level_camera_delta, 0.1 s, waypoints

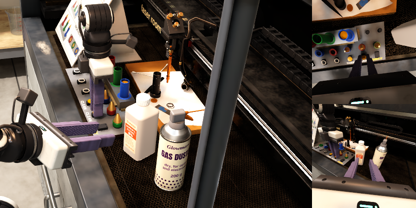R -66 585 724, 66 37 65, 70 0 -71, 41. L -99 693 962, 0 100 0, 36 0 -93, 18. Base. Camera 726, 5 57 82, 100 -8 0

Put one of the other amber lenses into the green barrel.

R500500500 L505456515499499500496 B500500500
